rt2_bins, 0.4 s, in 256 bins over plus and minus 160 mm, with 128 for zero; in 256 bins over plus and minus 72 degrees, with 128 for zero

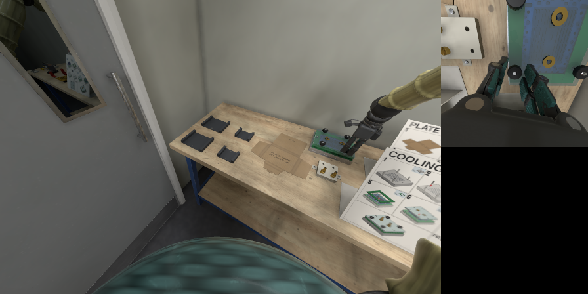R 672 -617 85, 1 0 -100, 69 -72 1, 35. Base. Camera 132 2 598, 72 3 -70, 4 -100 0

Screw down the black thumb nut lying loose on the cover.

0 128 128 128 128 129 218 176 128 128 128
